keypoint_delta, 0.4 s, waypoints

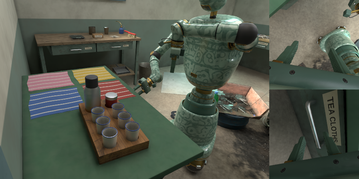R 31 589 1093, -77 47 -44, -42 -88 -22, 44. L 234 323 926, 0 100 1, 27 -1 96, 76. Base. Camera 1297, 3 45 89, 100 -6 0

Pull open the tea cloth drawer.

R496502496500500500500501500 L500500500 B500500500
